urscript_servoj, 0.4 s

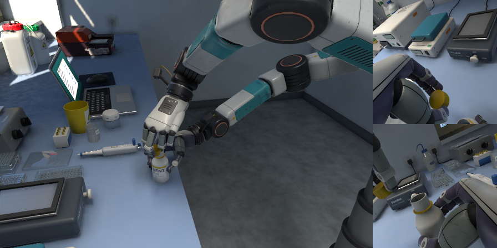R joints 72 -13 -107 46 -100 -8 -109, 556 359 48, -19 89 -42, 95 27 14, 40, tips 16 17 122, 21 73 123, 4 71 123, -13 68 119, -27 70 107. L joints -51 138 30 99 81 -80 149, 534 401 136, 18 5 -98, 12 -99 -3, 25, tips 15 -26 122, 24 -66 123, 7 -67 123, -8 -30 69, -17 -31 61. Torso joints 449. Camera 159 827 509, 48 -73 -48, -84 -55 -1
servoj([1.2560, -0.2211, -1.8686, 0.8100, -1.7516, -0.1343, -1.8965]) # right
rq_move(146) # right
set_thumb([0.016, 0.017, 0.122]) # right
set_index([0.021, 0.073, 0.123]) # right
set_middle([0.004, 0.071, 0.123]) # right
set_ring([-0.013, 0.068, 0.119]) # right
set_little([-0.027, 0.070, 0.107]) # right
servoj([-0.8908, 2.4049, 0.5246, 1.7295, 1.4052, -1.3998, 2.5945]) # left
rq_move(187) # left
set_thumb([0.015, -0.026, 0.122]) # left
set_index([0.024, -0.066, 0.123]) # left
set_middle([0.007, -0.067, 0.123]) # left
set_ring([-0.008, -0.030, 0.069]) # left
set_little([-0.017, -0.031, 0.061]) # left
set_torso([0.449])

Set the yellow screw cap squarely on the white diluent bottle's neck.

servoj([1.2534, -0.2172, -1.8572, 0.8156, -1.7477, -0.1277, -1.9113]) # right
rq_move(186) # right
set_thumb([0.015, 0.034, 0.119]) # right
set_index([0.021, 0.066, 0.122]) # right
set_middle([0.004, 0.068, 0.122]) # right
set_ring([-0.012, 0.066, 0.119]) # right
set_little([-0.027, 0.069, 0.107]) # right
servoj([-0.9873, 2.4609, 0.6372, 1.7320, 1.3736, -1.4616, 2.7327]) # left
rq_move(226) # left
set_thumb([0.015, -0.030, 0.121]) # left
set_index([0.024, -0.065, 0.123]) # left
set_middle([0.007, -0.063, 0.122]) # left
set_ring([-0.008, -0.030, 0.071]) # left
set_little([-0.017, -0.031, 0.065]) # left
